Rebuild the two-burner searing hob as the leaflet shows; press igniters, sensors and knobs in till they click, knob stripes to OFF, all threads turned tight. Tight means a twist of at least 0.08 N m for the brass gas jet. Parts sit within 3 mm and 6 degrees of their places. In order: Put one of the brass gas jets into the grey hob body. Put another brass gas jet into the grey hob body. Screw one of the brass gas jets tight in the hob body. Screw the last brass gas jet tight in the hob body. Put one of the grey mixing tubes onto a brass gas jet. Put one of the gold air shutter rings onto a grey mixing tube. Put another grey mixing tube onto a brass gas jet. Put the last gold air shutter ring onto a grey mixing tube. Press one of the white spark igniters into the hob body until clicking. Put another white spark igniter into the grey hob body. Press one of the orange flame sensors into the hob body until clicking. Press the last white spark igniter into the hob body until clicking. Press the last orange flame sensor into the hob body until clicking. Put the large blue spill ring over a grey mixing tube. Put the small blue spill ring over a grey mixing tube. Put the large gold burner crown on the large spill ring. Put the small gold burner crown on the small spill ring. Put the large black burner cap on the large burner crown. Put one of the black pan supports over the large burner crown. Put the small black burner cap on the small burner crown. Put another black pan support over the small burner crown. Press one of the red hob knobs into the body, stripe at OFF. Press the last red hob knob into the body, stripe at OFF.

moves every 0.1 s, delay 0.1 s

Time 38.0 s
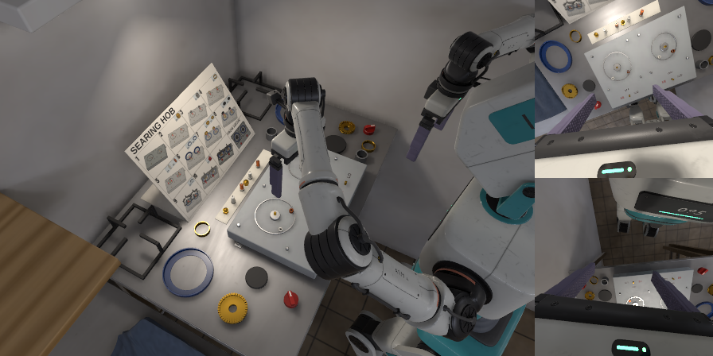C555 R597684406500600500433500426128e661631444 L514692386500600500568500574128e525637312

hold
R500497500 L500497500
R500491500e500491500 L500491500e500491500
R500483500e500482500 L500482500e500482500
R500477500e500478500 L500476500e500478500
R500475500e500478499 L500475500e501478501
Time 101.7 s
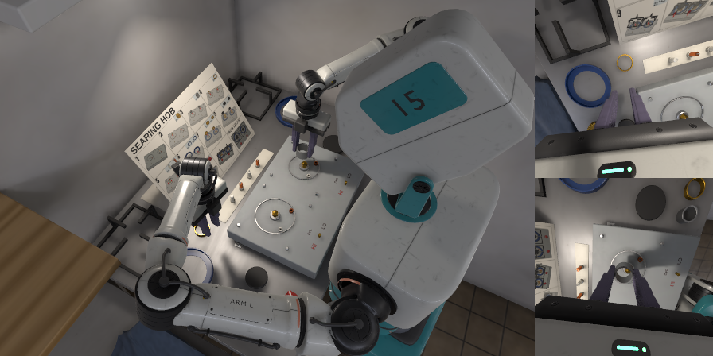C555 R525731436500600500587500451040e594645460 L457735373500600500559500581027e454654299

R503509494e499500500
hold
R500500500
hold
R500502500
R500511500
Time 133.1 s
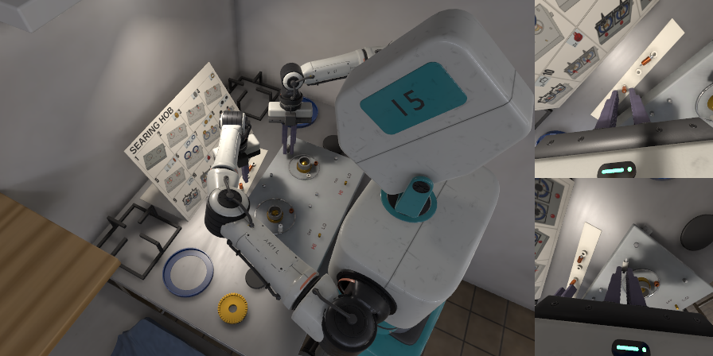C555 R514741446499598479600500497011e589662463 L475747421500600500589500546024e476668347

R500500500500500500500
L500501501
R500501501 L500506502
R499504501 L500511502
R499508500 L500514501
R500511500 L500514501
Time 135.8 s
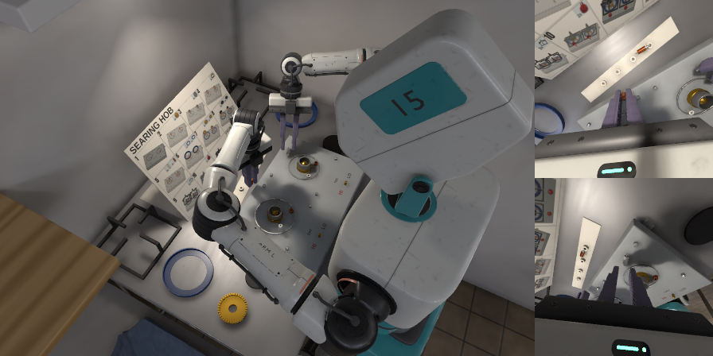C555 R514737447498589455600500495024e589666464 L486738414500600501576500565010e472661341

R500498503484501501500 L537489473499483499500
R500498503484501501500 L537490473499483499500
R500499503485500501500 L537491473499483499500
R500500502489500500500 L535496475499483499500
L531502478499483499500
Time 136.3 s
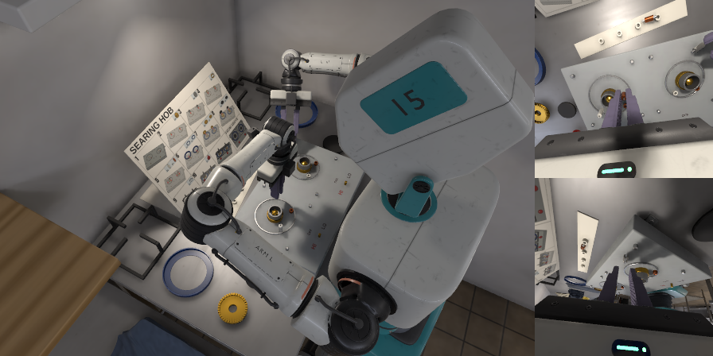C555 R514736449496571430600500494024e583675462 L507733398500600500549500587010e469650335

L523508483499486499500
L514515489500491500500e502501503
R500500501 L507515495500495500500e502502503
hold
L501501500
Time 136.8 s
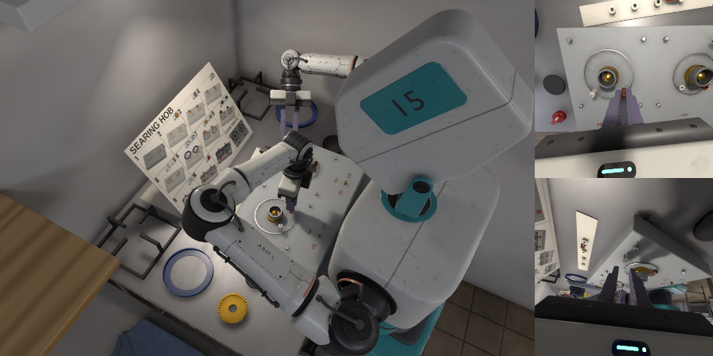C555 R514737449496571429600500494024e582675462 L514738392500600500535500594010e470649335

hold
hold
R500510500 L499503500
R500518501 L499506500
R500518501 L500509501
R500512500 L500510500500501500500
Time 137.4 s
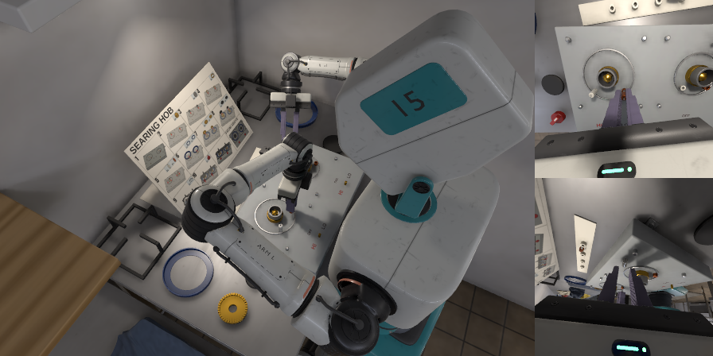C555 R514740449496571430600500494024e582677462 L514739392500600500535500594010e470650336

R500506500 L500511500
L500511500
L500508500
L500508500
hold
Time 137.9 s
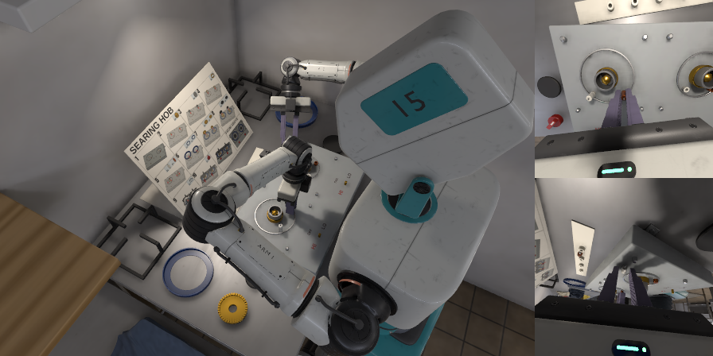C555 R514743449496571430600500494024e581678461 L514743392500600500536500593010e470652336

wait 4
R499500501
hold
hold
hold
L500503500
L500499500
L500498500
hold
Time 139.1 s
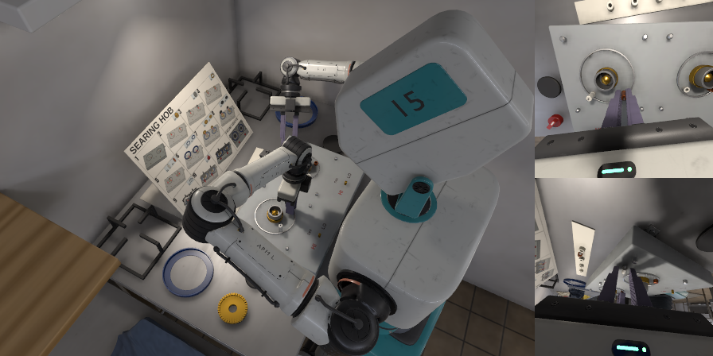C555 R514744449496571430600500494024e581678461 L514743392500600500536500593010e470652336

hold
hold
R500500500500500500476 L500498500500500500512
hold
hold
hold
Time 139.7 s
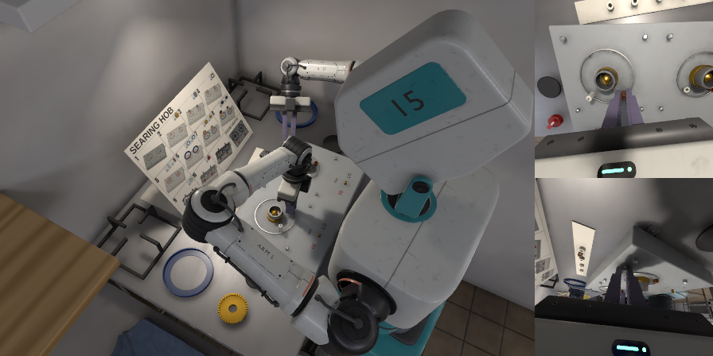C555 R514743449496571430600500494011e581678461 L514743392500600500536500593010e470652336

hold
hold
R500499500 L500499500
R500489500 L500489500
R501477500 L500479499
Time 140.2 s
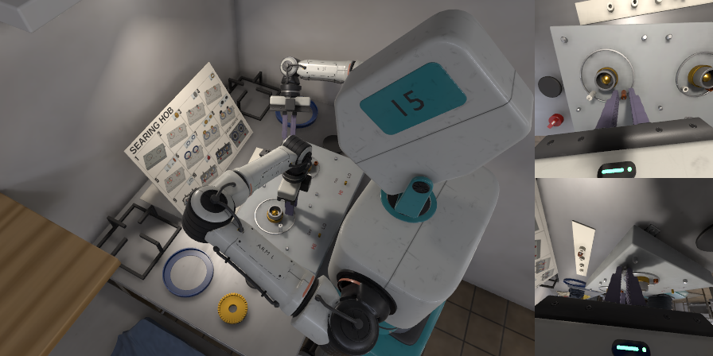C555 R514743449496571429600500494011e581678461 L514741393500600500536500593022e470652336

R502474498502500500500e508484504 L498477498
R503479495505499500500e511481504 L495479497
R504486493510497500500 L488485494
R506491492515496500500 L480490491
R507495491518496499500 L471497485
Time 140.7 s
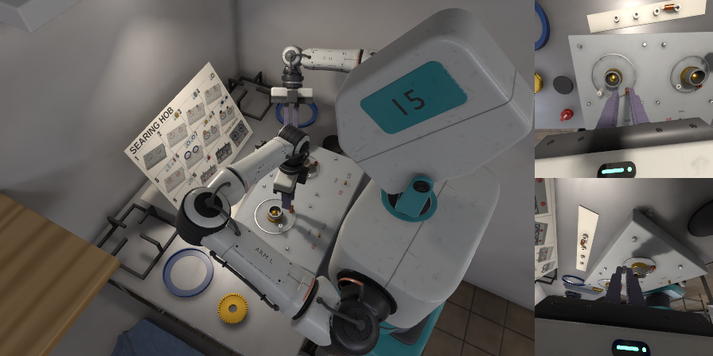C555 R515732447498578438600501497011e586670463 L510731391500600500536500593022e468646332

R507496490518496500500 L465500482
R507498490518496500500 L461504480
R508498490518496500500 L460506481e486503468
R507499490517496500500 L468509485
R507499490517496501500 L480510490
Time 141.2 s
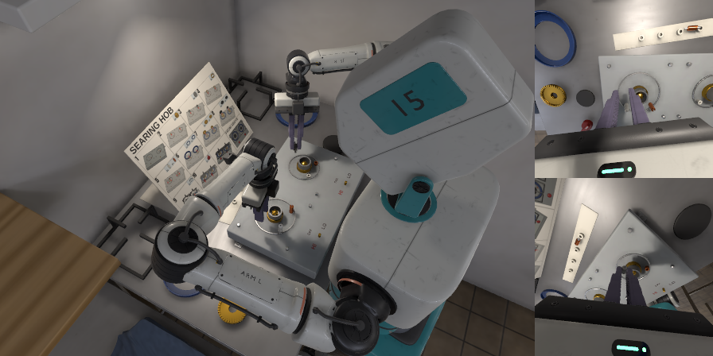C555 R519730441501595469600500504011e594661464 L491732381500600500536500593022e460648316

R507499490518496501500 L491508495
R507499490518496502500 L497503499
R507499490517496502500
R507500490517496501500
R506500490518496501500
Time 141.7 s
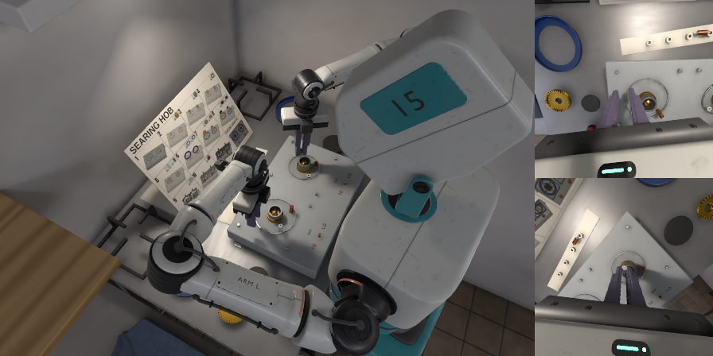C555 R523730436499600502599501512011e594654463 L487735379500600500536500593022e458650312

R506499490518496502500
R506499489517496503500
R506500489517496503500
R506501490517496503500e470487487
R505501490518496503500
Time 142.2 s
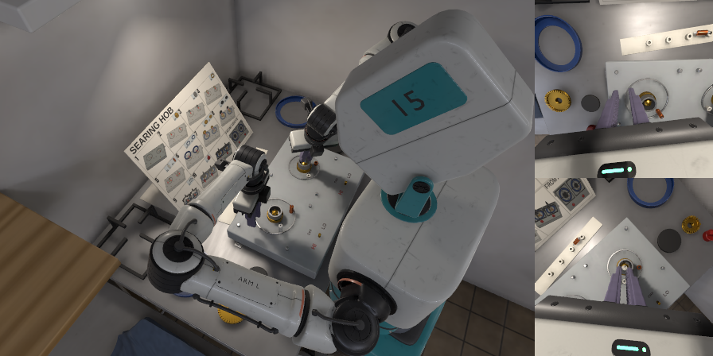C555 R526730430493593535598500520011e584648459 L487735379500600500536500593022e458649312

R505502490518496504500
R505504490517496504500
R505506492517496504500
R504508493516497504500
R502513494511498503500
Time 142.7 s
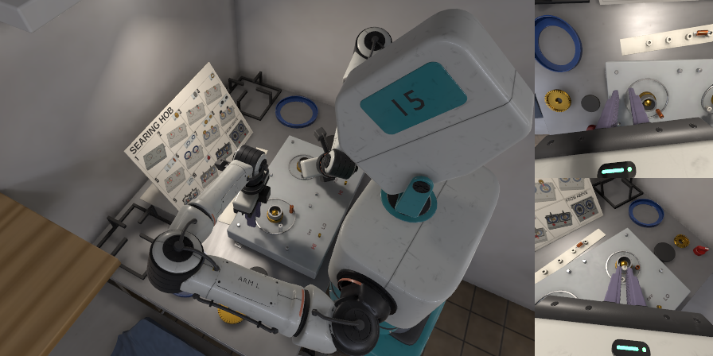C555 R529732425482576562596500528011e562645449 L487735379500600500536500593022e458649312

R501517496505499501500
R501512498
hold
hold
hold
R500500500500500501500
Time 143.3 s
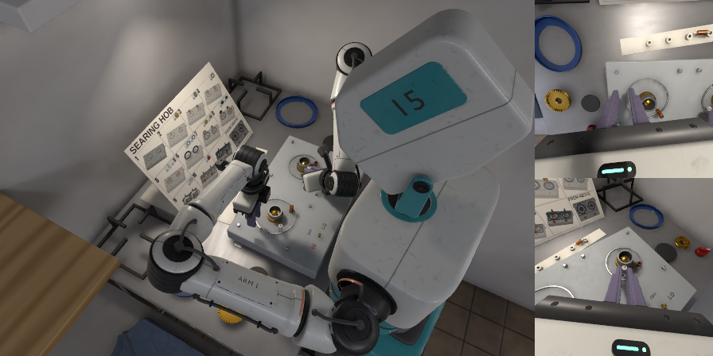C555 R529737424480571567596500529011e551650442 L487735379500600500536500593022e458649312

R500501500
R501504500
R501507500
R500510500
R499511500e495505497
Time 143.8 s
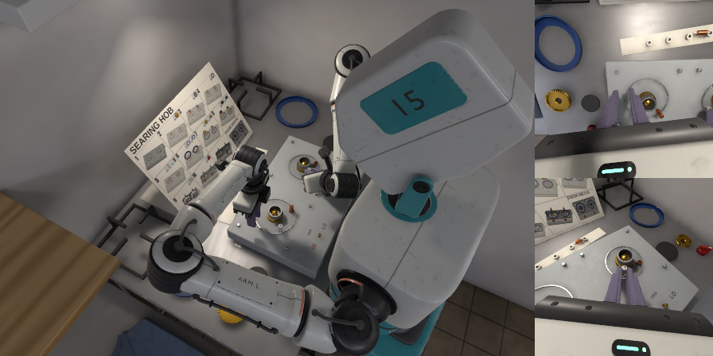C555 R530739424479571568596501529011e551652442 L487735379500600500536500593022e458649312

R499512500
R499516501
hold
hold
L500499500
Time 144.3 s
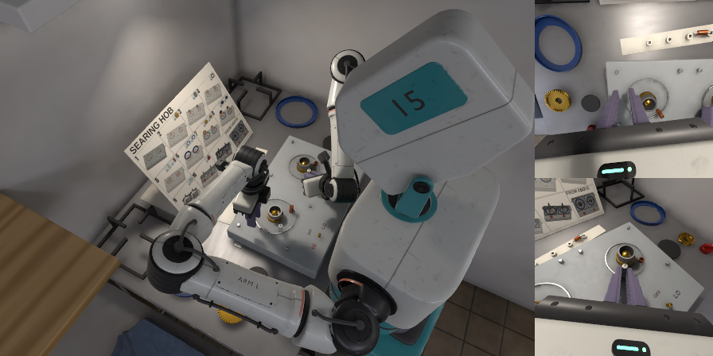C555 R530743424479570568596501529011e548654441 L487735379500600500536500593022e458649312

hold
hold
R500501501
R500499500
R500498499
hold
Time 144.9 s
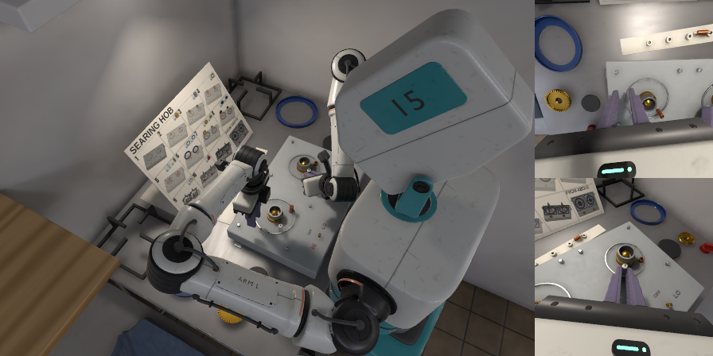C555 R530743424479571568596501529011e549654441 L487735379500600500536500593022e458649312

hold
hold
hold
hold
R500501500503500500500
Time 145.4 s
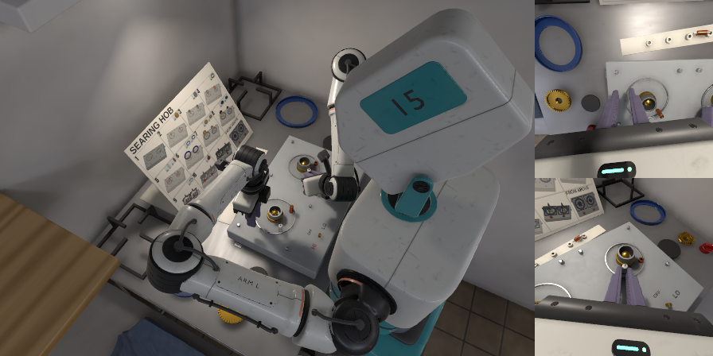C555 R530742424479571568596501529011e549654441 L487734379500600500536500593022e458649312

R500501500504500501511
R500501500503500501500
hold
hold
R500498500
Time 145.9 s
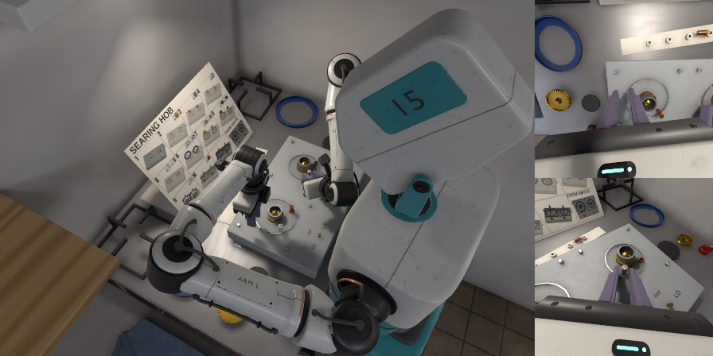C555 R530743424479568570596500529022e546656439 L487734379500600500536500593022e458649312

R500487500
R500477500
R500475500498500500500
R501479499495500499500
R501486498490500497500
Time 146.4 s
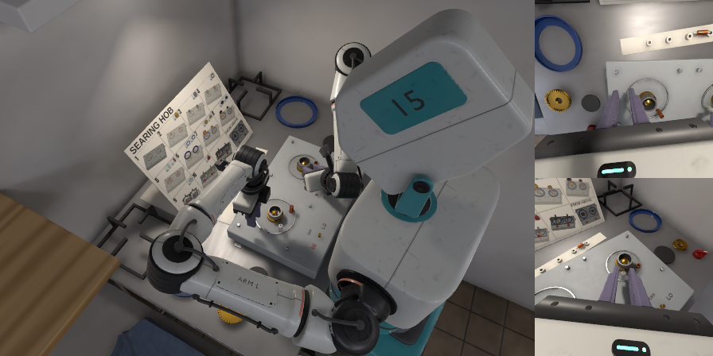C555 R530734423479569569596501529022e550650441 L487734379500600500536500593022e458649312

R501492497486500495500e536485523
R501494497484500495500
R500495498483500495500
R500498500483500495500
R499502503483500495500
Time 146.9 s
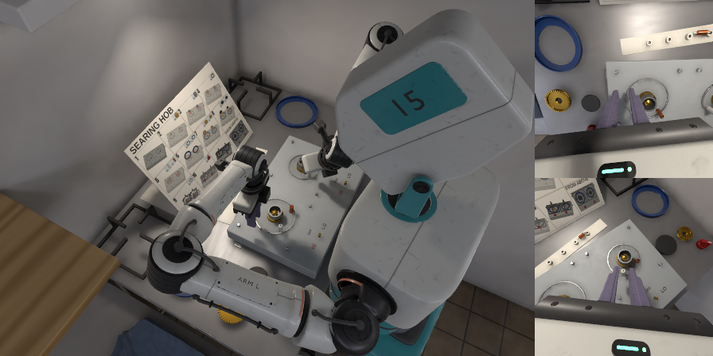C555 R530729422486587547596500529022e569644452 L487734379500600500536500593022e458649312

R499505504483500495500
R499506503483500495500
R499506503483500495500
R499506503484500495500
R499507502484500496500
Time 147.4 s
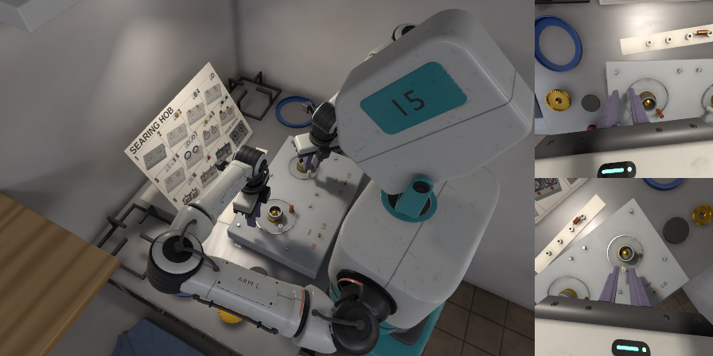C555 R530732424495598517596500529022e588650461 L487734379500600500536500593022e458649312

R499506501486500497500
R500503501491500498500
hold
hold
hold
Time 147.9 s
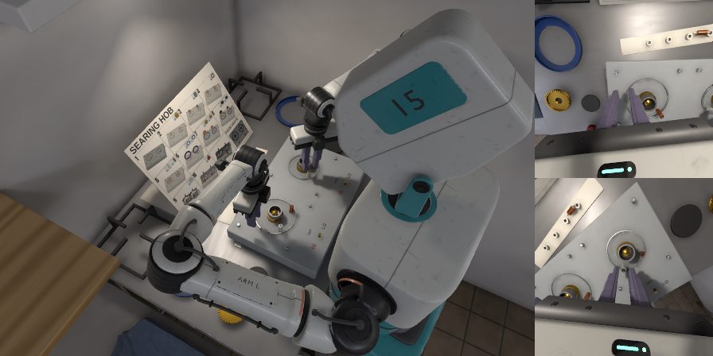C555 R529734424499600499596501529022e594655463 L487734379500600500536500593022e458649312

hold
hold
R500501500
R501501499
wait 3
R500511500
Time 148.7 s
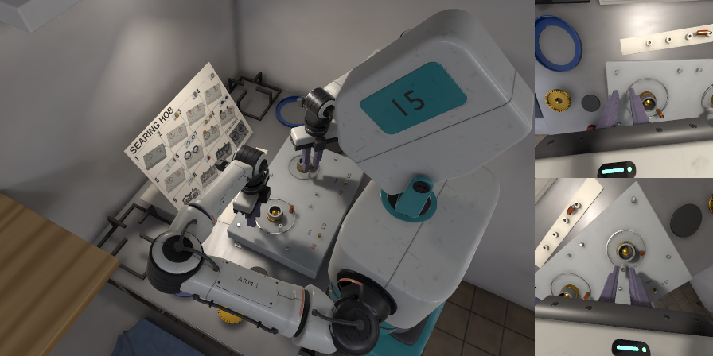C555 R530734424499600500596501529022e594655463 L487734379500600500536500593022e458649312

R500521500500500499500e494505500
R499520500
R499512500
R500506499
hold
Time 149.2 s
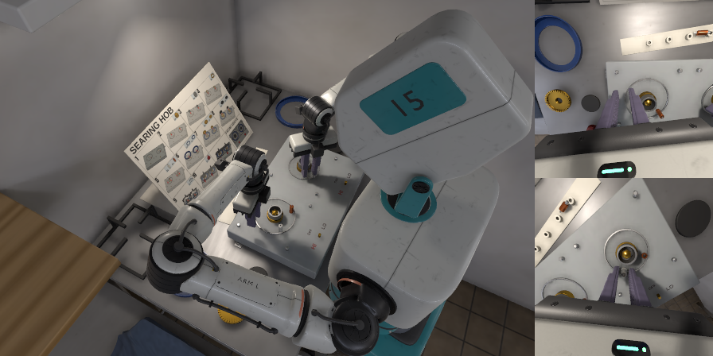C555 R529741424500600500596500529022e592657463 L487735379500600500536500593022e458649312

hold
R500500500500500500478
hold
hold
hold
hold
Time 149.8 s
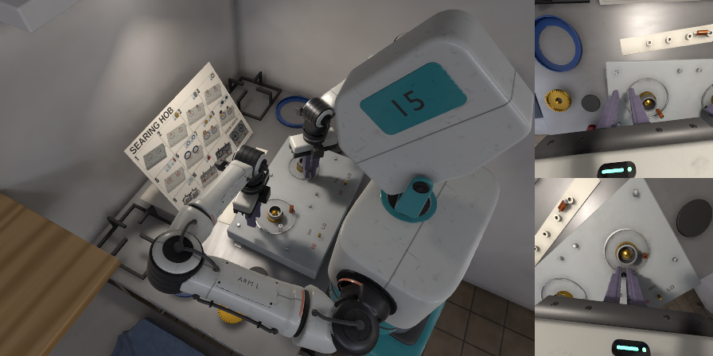C555 R529742424500600500596500529011e592658463 L487734379500600500536500593022e458649312

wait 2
R500502500
R500505500
R500507500
R500509500
hold
R500509500
hold
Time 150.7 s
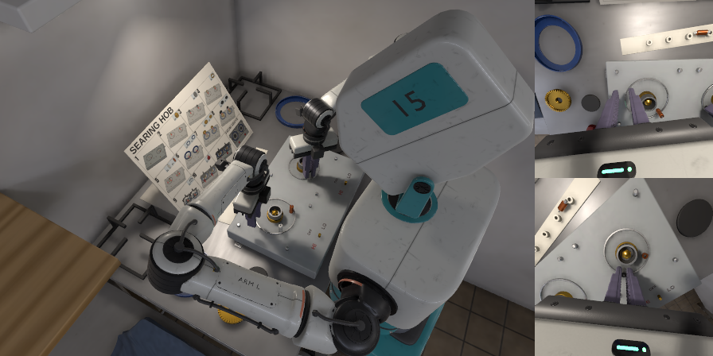C555 R529742424500600500596500529011e592658463 L487734379500600500536500593022e458649312

hold
R500503500
R500499500
R500498500
hold
hold
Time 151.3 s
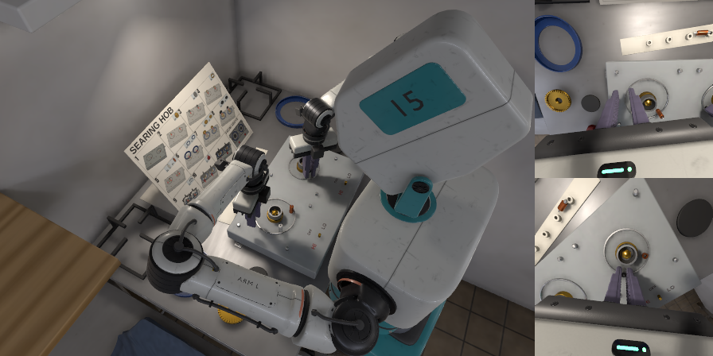C555 R529742424500600500596500529011e592658463 L487735379500600500536500593022e458650312

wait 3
R500497500
R500496500
hold
hold
R500495500500500500511
hold
hold
R501498500
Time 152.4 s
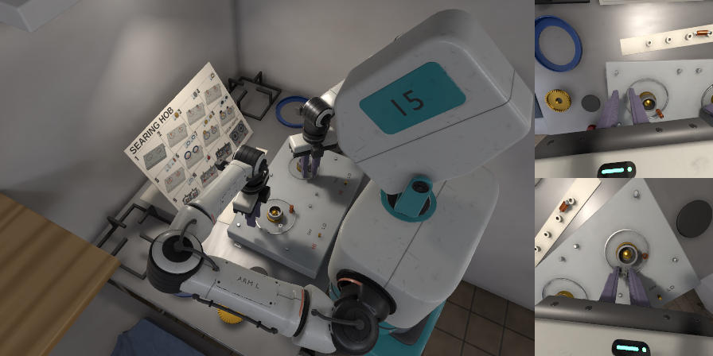C555 R529741424500600500596500529022e592658463 L487734379500600500536500593022e458649312

R501497500500500500500
R500489500
R500480499
R500477500
R501481500
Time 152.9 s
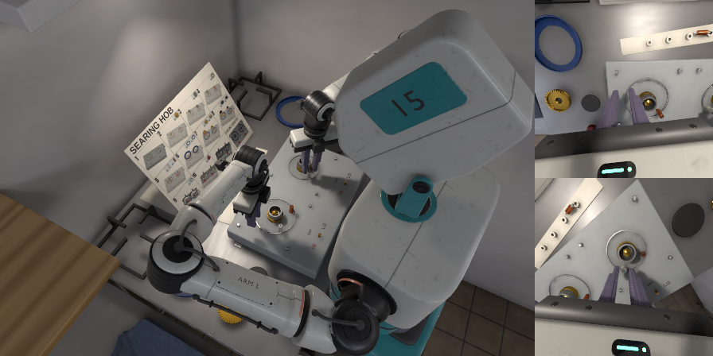C555 R529735424500600500596500529022e593656463 L487734379500600500536500593022e458649312

R500490500
hold
hold
hold
R500501500
R500502500
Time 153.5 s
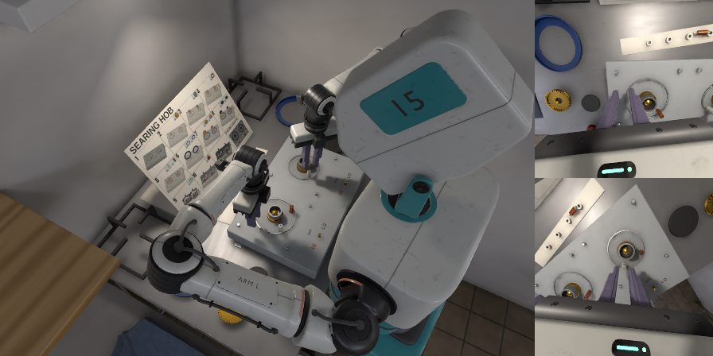C555 R529731424500600500596500529022e594654463 L487734379500600500536500593022e458649312

R500502500
hold
hold
hold
B500500506
B500500521
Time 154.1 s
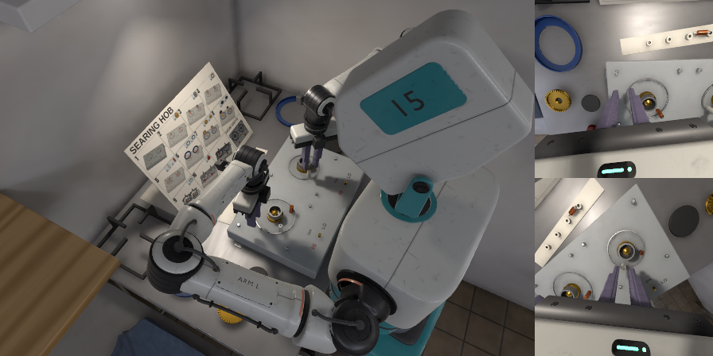C555 R529732424500600500596500529022e593654463 L487734379500600500535500594022e458649311

R499500499 B500500539
L499500499 B500500553
L499500499500499500500 B500500561
B500500562
R500500500 B499500557
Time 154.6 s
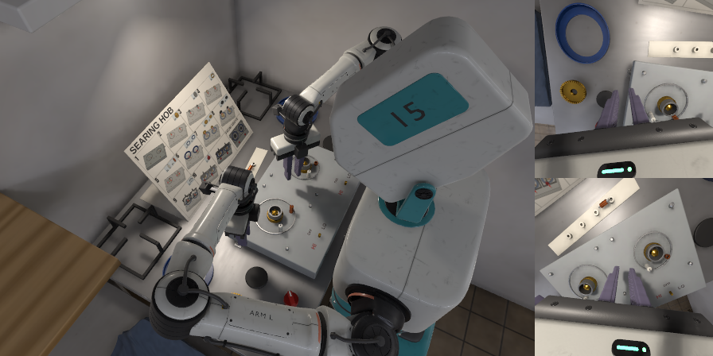C555 R514732414500600500589500545022e573654464 L480734363500600500518500598022e463649294

B499500547
B500500531
B500500513
R501501502 L500500502
hold
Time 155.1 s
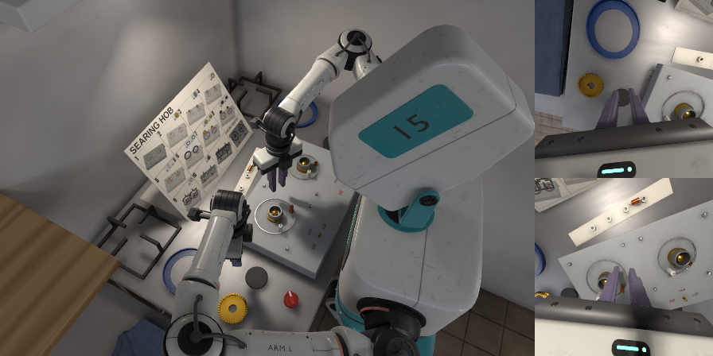C555 R504732406500600500583500556022e554654462 L477734351500600500506500600022e470649278

hold
hold
R498499502498496499503 L498506491500502500540
R496498505497491497500 L497512481500504500540
R494500507496487496500 L495518471500505500540
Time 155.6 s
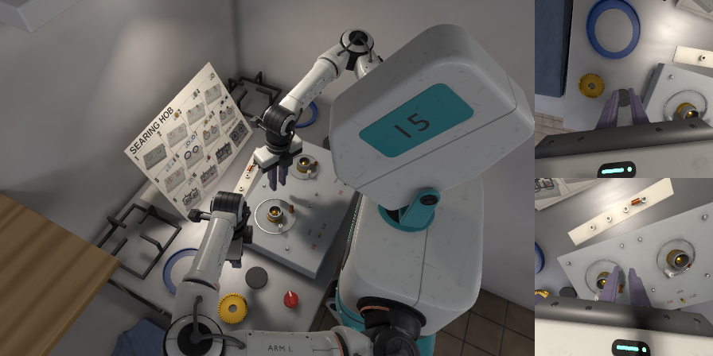C555 R504732407501600498581500559022e555654462 L477736348500600500508500600022e469650277

R494503507495484495500 L494522463500505500540
R494504508495483495500 L494524461500506500540
R495504508495483494500 L494524462500506500524
R495504508495484494500 L495520467500505499500
R495504508496484494500 L496515475500504500500e506504478
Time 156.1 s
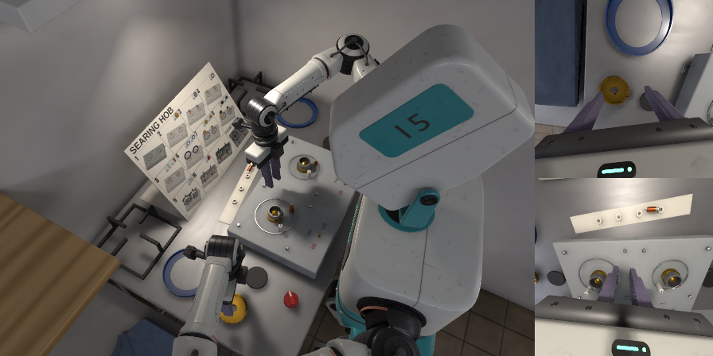C555 R501733411513599491560500580025e553658462 L473748329500600500518500598092e470657259

R495504509497483494500 L498508487499503500500
R495504509497483494500 L499502496
R494504509497483493500 L500500500
R495504509497484493500
R495504509498484493500
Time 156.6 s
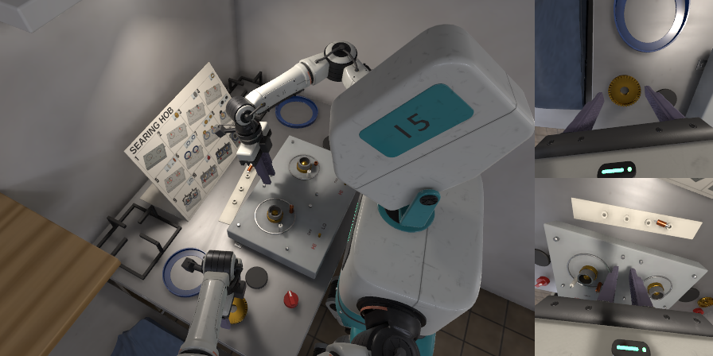C555 R498735416529595490531500595025e545661458 L473751324500600500522500598092e472658253

R495504510499483493500
R495504511500483493500
R494503511500484493500
R494504511500484492500
R495504511501483492500e482500483
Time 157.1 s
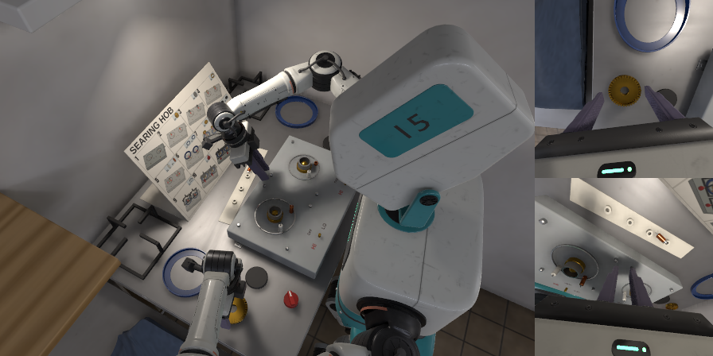C555 R495737421543590499501500600025e535663452 L473751324500600500522500598092e472658254

R494504511501483493500e481496481
R493503512502483493500e483494480
R494503512502483493500e484498481
R494503512502483493500e485498481
R493504512503484494500e485497480
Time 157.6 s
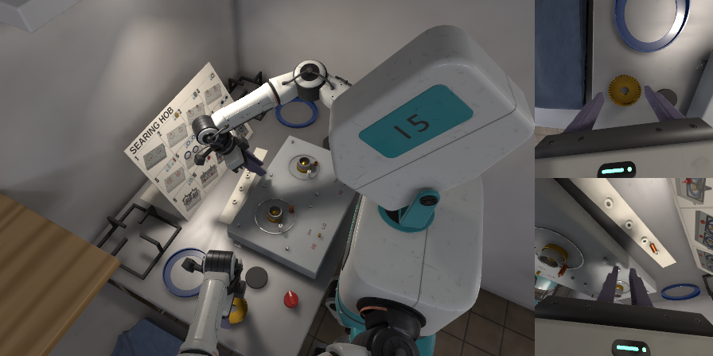C555 R492739428554583517469500595025e525663441 L473751324500600500522500598092e472658254

R493503512504484494500e486500481
R492503512504483494500e488504483
R492504512504483494500e490506485
R493505512505483494500e491506486
R492505512505483494500e491504485
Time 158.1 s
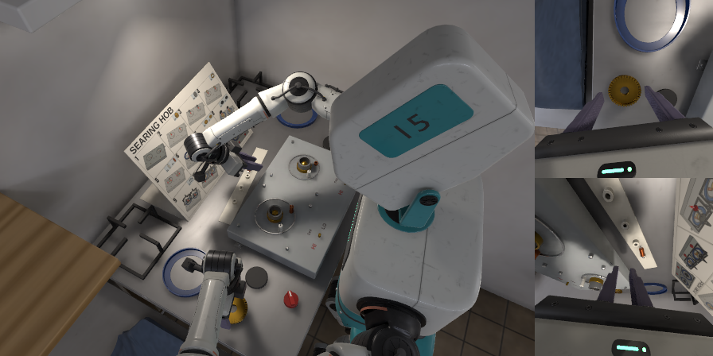C555 R488741434554574539442500581025e518664432 L473751324500600500522500598092e472658254

R492505512505483494500
R492506511505484495500
R492507510506484496500
R493508510506484496500
R494510507505487497500
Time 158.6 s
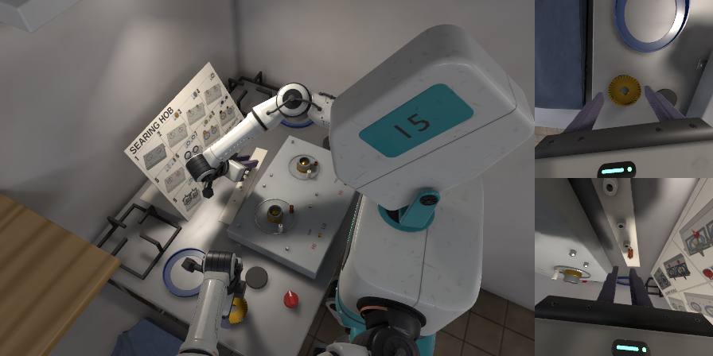C555 R484744440546564562419500559025e515666425 L473751324500600500522500598092e472658254

R496512505503491498500e498511498
R498509502
hold
R500500500
hold
hold
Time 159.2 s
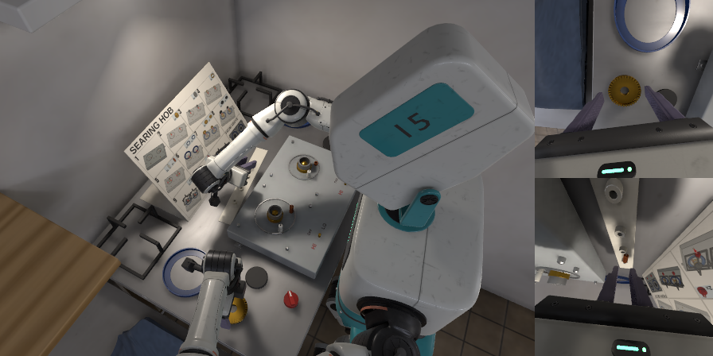C555 R482748442540560569413500550025e514670424 L473751324500600500522500598092e472657254

hold
R500509501501500500500
R501518501
R501519501
R500512501
R500506500
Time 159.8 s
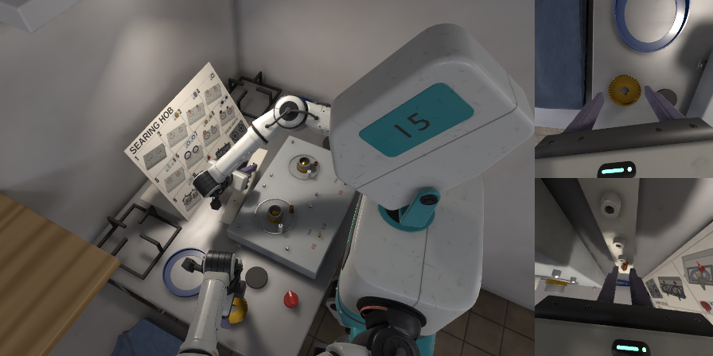C555 R483754442540559570414500550025e513674422 L473751324500600500522500598092e472657254

hold
hold
R500500500500500500475
hold
hold
hold
